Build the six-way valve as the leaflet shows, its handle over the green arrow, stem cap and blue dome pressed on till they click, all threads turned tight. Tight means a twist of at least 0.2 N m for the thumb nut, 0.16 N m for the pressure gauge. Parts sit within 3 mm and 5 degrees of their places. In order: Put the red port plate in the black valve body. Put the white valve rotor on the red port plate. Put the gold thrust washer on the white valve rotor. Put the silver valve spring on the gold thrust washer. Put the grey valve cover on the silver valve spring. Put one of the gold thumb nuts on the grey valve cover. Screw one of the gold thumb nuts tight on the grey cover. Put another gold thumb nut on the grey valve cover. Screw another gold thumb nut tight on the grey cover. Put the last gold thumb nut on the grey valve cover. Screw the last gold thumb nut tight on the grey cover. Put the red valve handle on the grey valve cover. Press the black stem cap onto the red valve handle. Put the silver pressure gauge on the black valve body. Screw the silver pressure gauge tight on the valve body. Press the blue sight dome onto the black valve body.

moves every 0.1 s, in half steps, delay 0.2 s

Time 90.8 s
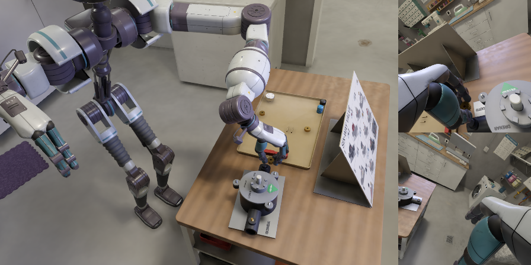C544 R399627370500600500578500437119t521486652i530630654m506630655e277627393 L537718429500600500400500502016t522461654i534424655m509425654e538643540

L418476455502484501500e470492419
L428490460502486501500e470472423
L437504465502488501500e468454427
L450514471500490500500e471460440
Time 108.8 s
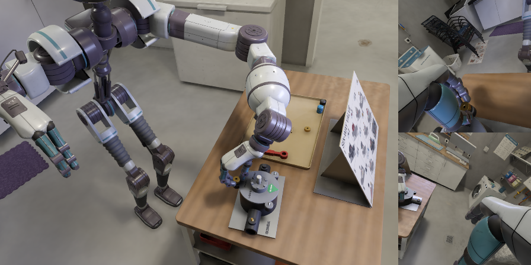C544 R399627370500600500578500437119t521486652i530630654m506630655e277626393 L507720412499600498597501526017t522462653i533425654m509425653e532656528

L497496501503500499500
Lt501486497i500504500m499504499
L497498501
Lt501492498i500502499m500502499
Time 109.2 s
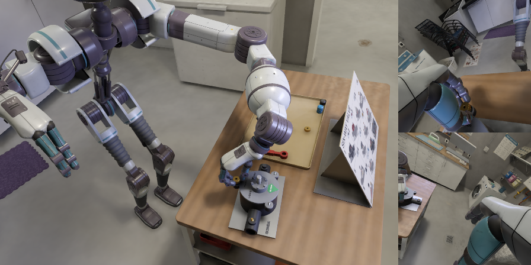C544 R399627370500600500578500437119t521486652i530630654m506630655e277626393 L507720412499600499597501523017t522463653i533425654m509426653e531656525

L497498501501498498500t500499499i499500499m501500499
L497498501501494498500t500501499i499499499e504492505
L497498501500484500500m500499500e508492515
L500500500500466500500t500499500i500498500m500498500
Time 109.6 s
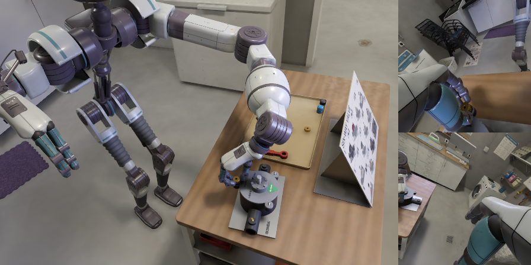C544 R399627370500600500578500437119t521486652i530630654m506630655e277626393 L507720412500600499597500524019t522464653i533425654m509425653e531656525

L502500501500436500500t500499500
L501500503500412500500t500502500i500496500m500496500e531472579
L500500504500412500500t501502500
L498496504497424501500e522452557
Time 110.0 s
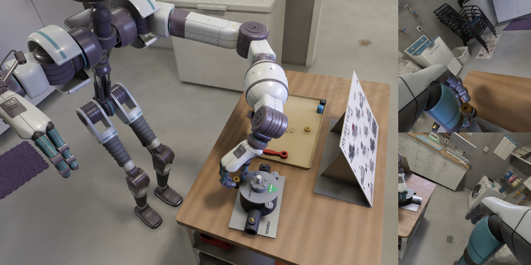C544 R399627370500600500578500437119t521486652i530630654m506630655e277626393 L507720412500600500588500547022t521466653i533423654m509424653e533655531

L497502501497430501500t501500500i501498501m500497501
L501500498497434501500t500499500i501498501m500497501
L500500500498438499500i501498501m500497501e509446518
L501500503500440500500i500498500e505444507
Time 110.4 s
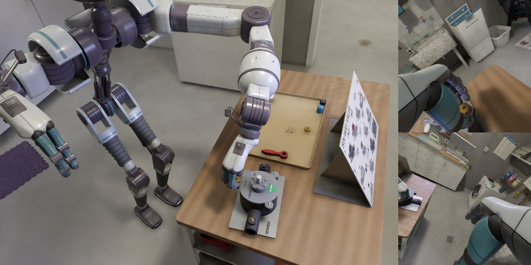C544 R399627370500600500578500437119t521486652i530630654m506630655e277626393 L507720412500600500544500590028t522468653i533419654m509420654e538646543

L501498503500440500500
L500500500501440498500m500499500
L500502500499436497500
L501500498499434497500
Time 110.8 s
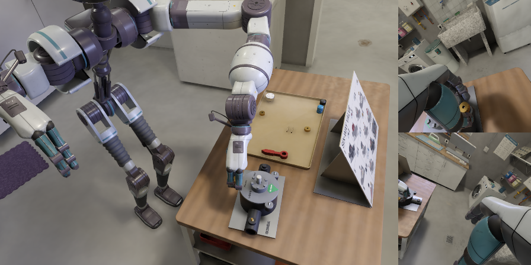C544 R399627370500600500578500437119t521486652i530630654m506630655e277627393 L507720413499600501503499600029t522467653i534417654m509418654e539637545

L503500499499426497500e493522474
L501498498499414497500
L499500497499402497500e480524431
L499502497502394496500
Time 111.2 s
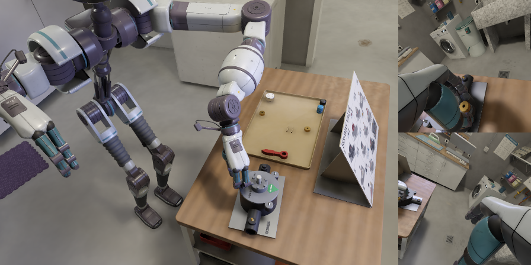C544 R399627370500600500578500437119t521486652i530630654m506630655e277627393 L507720413499600500455499589030t522467653i534417654m509417654e538640543

L502500496502388496500e463524395
L501502498504386497500
L501500498505384496500e448518387
L502502501505384498500m500498501e445474385
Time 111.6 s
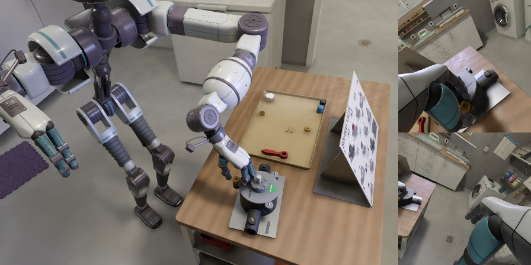C544 R399627370500600500578500437119t521486652i530630654m506630655e277627393 L506720412498600498406499535029t522467653i534417654m509418654e534646528

L501498498505394496500m500499500e447436394
L500496500505424496500e459438422
L498498499505454498500e473460452
L502496501503478499500
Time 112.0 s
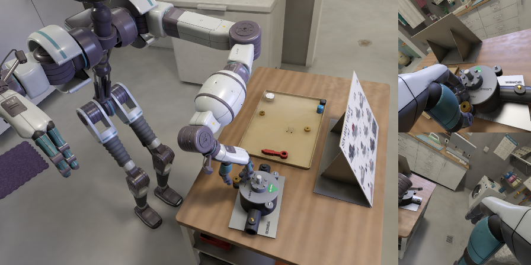C544 R399627370500600500578500437119t521486652i530630654m506630655e277626393 L507720412499600499408499460030t522467653i534417654m509416654e524643507

hold
hold
hold
L500500500502502501500t500498500i500501500m500502500
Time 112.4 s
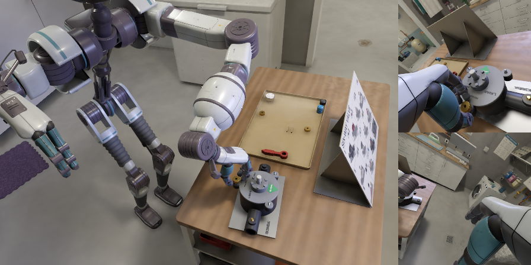C544 R399627370500600500578500437119t521486652i530630654m506630655e277627393 L507720412500600500415500448030t522467653i534417654m509416654e521638501

L501500498500504500500t500495500i500504500m500504500
L501500498500506500500m500504500
L500500500500508500500t500496500i500504500m500505500
L499500502500516500500t500501500i500504500m500505500
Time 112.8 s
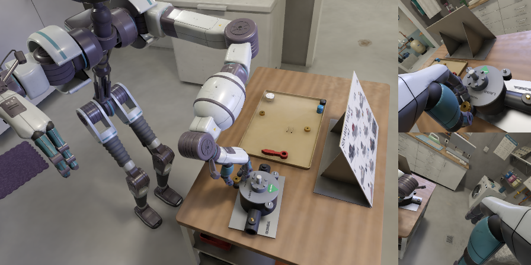C544 R399627370500600500578500437119t521486652i530630654m506630655e277627393 L507720412500600500414500449025t522464653i534419654m509419654e521638501

L501500503500530500500i500504500m500505500
L502500501500558500500i500499500m500505500e523468537
L500500500500584500500t500496500i499500500m500500499
L500498500498600499500t500491498i499502499m500501499e538456570
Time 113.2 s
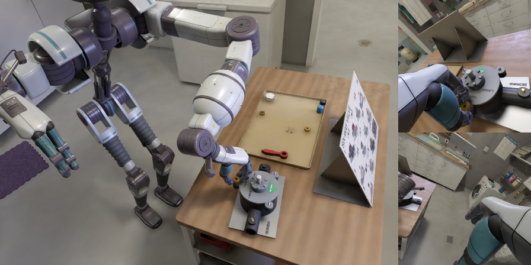C544 R399627370500600500578500437119t521486652i530630654m506630655e277627393 L507720412500600500407500464020t522464653i534423655m509424654e523636503

L499500502497604501500t501486497i499506499m500503498
L500498500498604504500i499507498m500505498e542468592
L500498500498604504500m499506498
L500498500496604503500t500489497i499507498e533478592
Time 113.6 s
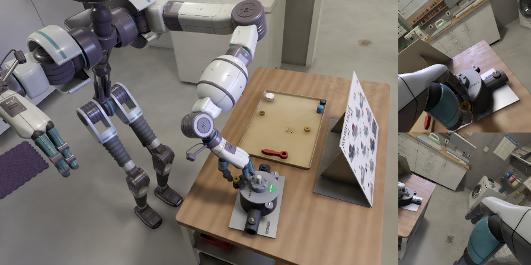C544 R399627370500600500578500437119t521486652i530630654m506630655e277626393 L507720412501600501405501533017t522461653i533422655m509424654e529629516

L500498500496602503500
L498498499498594504500m500505498e517478563
L498498499498586504500e509468543
L498498499498574504500e498446517
